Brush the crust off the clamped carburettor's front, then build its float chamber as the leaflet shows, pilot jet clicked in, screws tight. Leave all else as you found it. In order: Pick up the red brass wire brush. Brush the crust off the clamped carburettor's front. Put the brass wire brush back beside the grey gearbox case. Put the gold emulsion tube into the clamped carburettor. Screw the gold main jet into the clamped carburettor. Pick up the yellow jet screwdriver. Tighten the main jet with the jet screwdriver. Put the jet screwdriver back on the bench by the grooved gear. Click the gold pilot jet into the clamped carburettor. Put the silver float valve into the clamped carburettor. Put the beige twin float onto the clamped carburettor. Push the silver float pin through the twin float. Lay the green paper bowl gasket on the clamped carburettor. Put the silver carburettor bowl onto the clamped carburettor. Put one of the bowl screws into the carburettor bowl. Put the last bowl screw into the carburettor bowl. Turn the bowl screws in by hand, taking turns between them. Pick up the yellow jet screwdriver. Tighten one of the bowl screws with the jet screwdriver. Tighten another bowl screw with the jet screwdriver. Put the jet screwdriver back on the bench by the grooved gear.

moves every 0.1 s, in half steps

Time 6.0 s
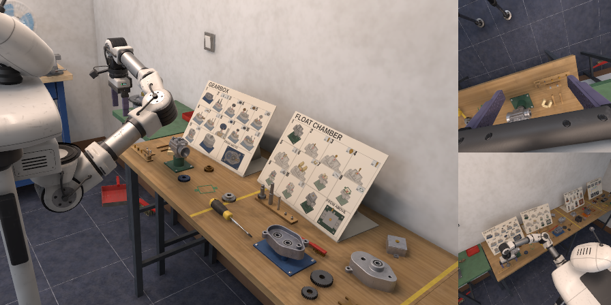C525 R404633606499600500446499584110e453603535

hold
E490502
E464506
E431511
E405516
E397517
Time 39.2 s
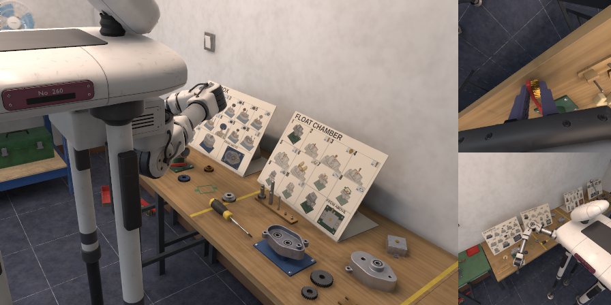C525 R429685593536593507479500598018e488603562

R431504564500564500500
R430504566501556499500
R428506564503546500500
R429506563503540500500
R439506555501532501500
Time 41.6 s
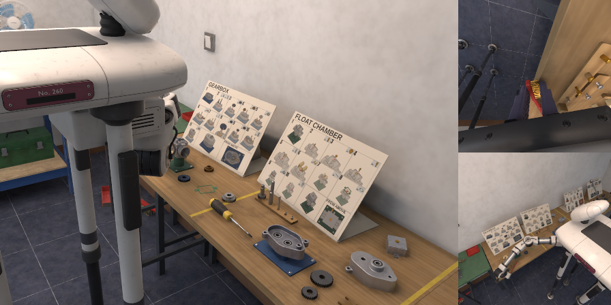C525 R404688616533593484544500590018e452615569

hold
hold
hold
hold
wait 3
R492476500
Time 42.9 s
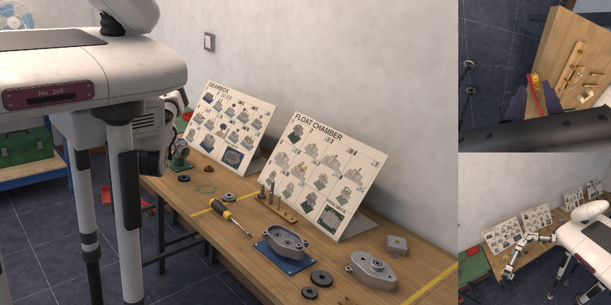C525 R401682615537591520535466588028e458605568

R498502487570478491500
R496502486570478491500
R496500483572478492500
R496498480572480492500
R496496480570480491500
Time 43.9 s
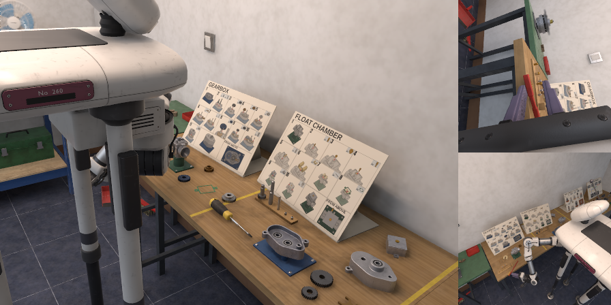C525 R400684609523513596506401512028e444607568

R505526513504500498500
hold
R500502500
hold
hold
R505504510500500500495
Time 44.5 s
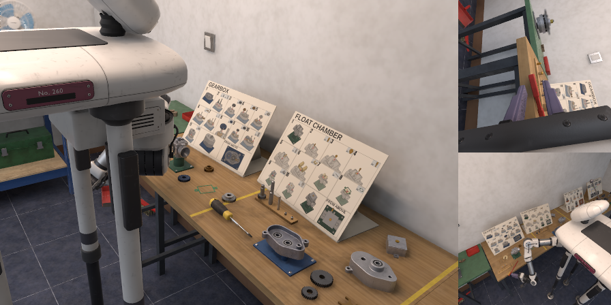C525 R401686610523512596506401511028e443610568

R509506517
R509506519
R506506517
R505504515
R505502515
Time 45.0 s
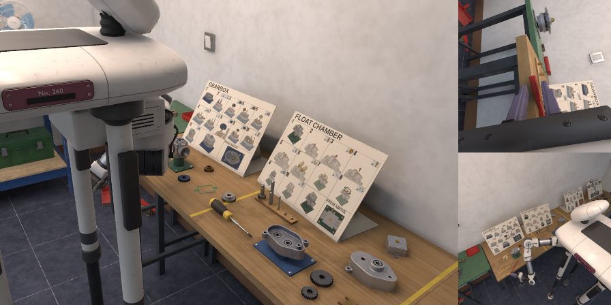C525 R402688614524512596506401511023e444610568

R504502514
R504502514
hold
hold
hold
R499500501500500500476
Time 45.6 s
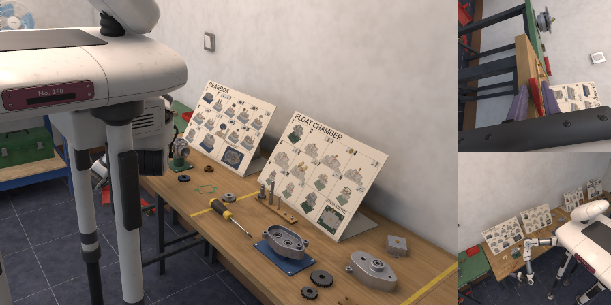C525 R403688616524512596506401511023e445610568

hold
hold
hold
hold
hold
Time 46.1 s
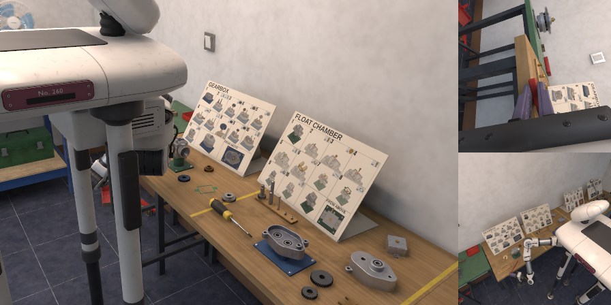C525 R403688617523512597505401511011e445610568

hold
hold
R506474497
R513452495496500496500
R526450489480502477500
R542470481465506455500
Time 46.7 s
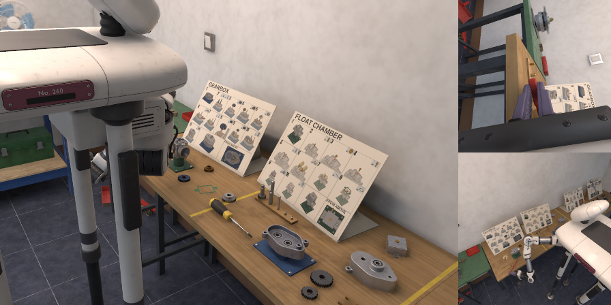C525 R405681615524515596500401516011e448602568

R554480476456508441500
R561484474453510439500e524446489
R564486471453510439500e529462491
R565486470453510439500e537478495
R565484470452508437500e534482496
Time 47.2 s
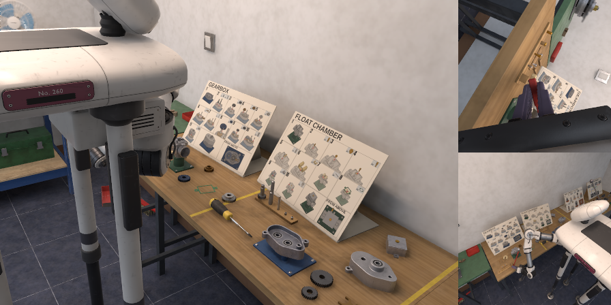C525 R420677608544533583456427552011e454590566

R565484470452510437500e517480494
R565482470452510437500
R565480470454508437500
R564478469453508439500
R564478469453508439500
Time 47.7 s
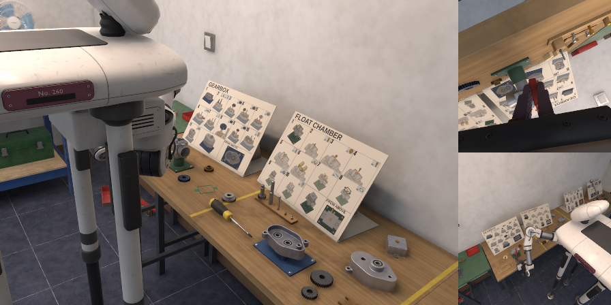C525 R436672601568534565436485575011e456584564

R563480476458510443500
R560486482464508451500
R555500493479504470500
R550510502e529510504
R533510505499500499500e527510503
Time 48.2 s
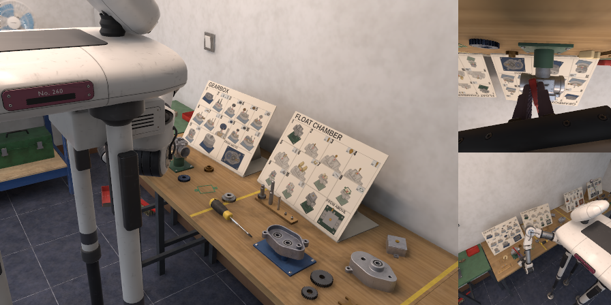C525 R451671597581523554441526577011e457584563

Re516504501
hold
R497500500
hold
R501500501
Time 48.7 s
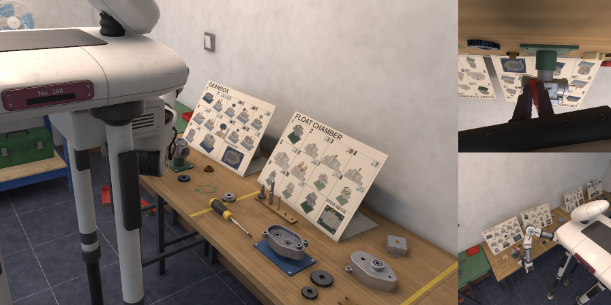C525 R453671598581524554441526576011e459584564

R504500504
R507500507
R509500508
R510500507
R510500507e517510502
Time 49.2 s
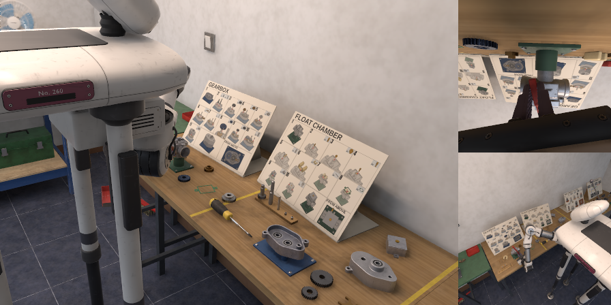C525 R454671599581524554441526577011e460584563

R509500508e524512503
R500500500e496496499
hold
hold
hold
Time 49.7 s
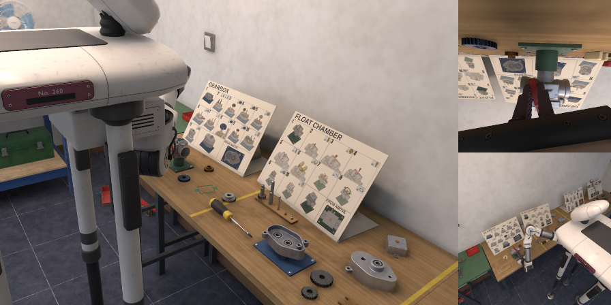C525 R455671599581524554441526576010e460584563

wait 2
R499500504
R491500519
R485500535
R482500543
R486500539500500500500
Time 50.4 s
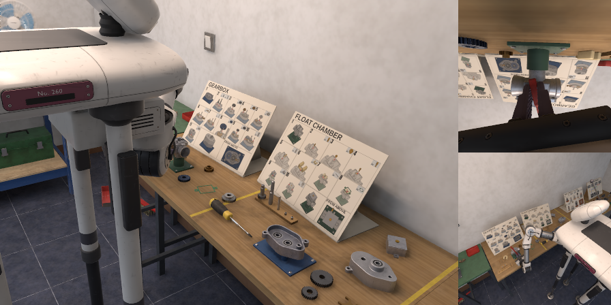C525 R451671604581524554442526577011e458585564

R504502514
R524502489
R536502473
R536500473
R518500498
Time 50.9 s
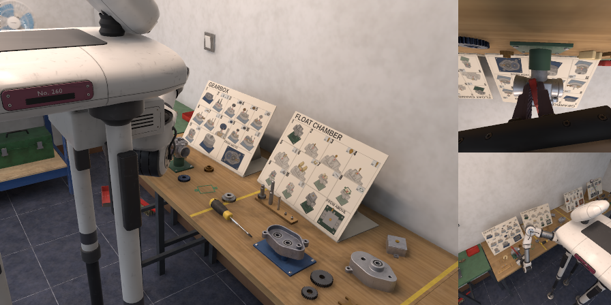C525 R453671602580523555441526576010e459584564

R498502523
R485502540
R486502539
R505502515
R524500489
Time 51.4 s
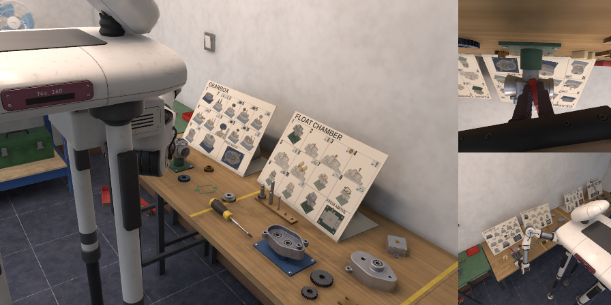C525 R450671605581524554441526577010e457586564

R535500473
R537500474
R518502498
R501502523
R486502539
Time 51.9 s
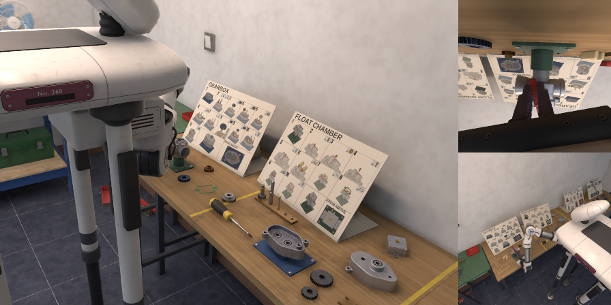C525 R453671602581524554442526577010e459585564

R486502539
R504502517
R524500489
R535500473
R537500474
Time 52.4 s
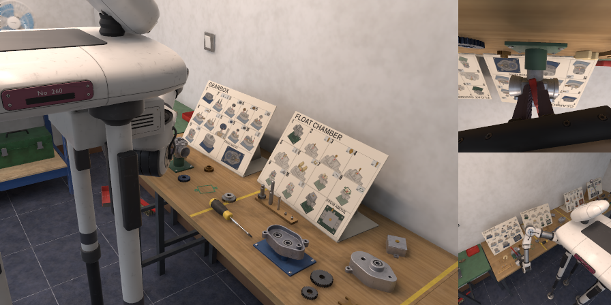C525 R452671603580524555441526576010e459585564

R518502498
R500502521
R486502539
R486502539
R505500515
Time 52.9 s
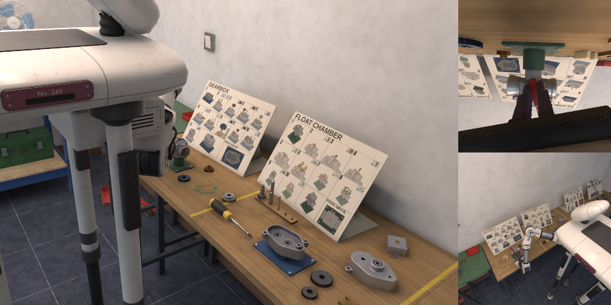C525 R450671605581524553442526577010e457586564

R524500489
R535500473
R537502474
R520502496
R501502523
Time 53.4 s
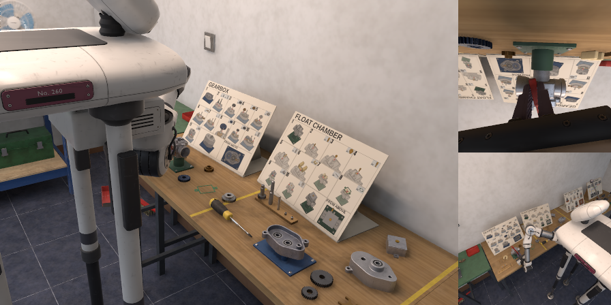C525 R453671601580524554441526576010e460584564

R486500539
R486502539
R504502517
R525500490
R537500474
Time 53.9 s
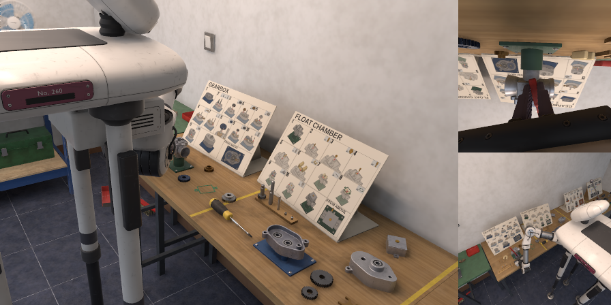C525 R451671604580524554441526576010e458585564

R537500474
R520502496
R500502521
R486502539
R486502539
